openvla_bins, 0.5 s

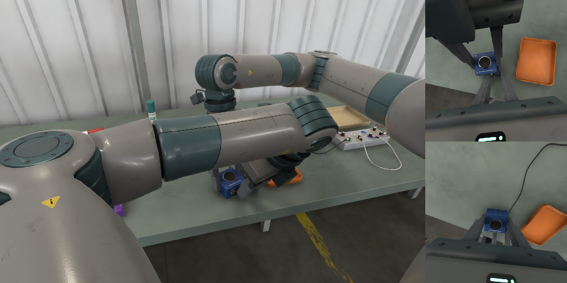R 39 94 615, 12 91 40, 85 -30 44, 60. L 85 115 592, -23 55 81, 84 -30 44, 28. Camera 448, 0 -83 -56

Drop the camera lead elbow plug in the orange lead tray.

128 128 128 128 128 128 96 130 131 125 128 128 128 34
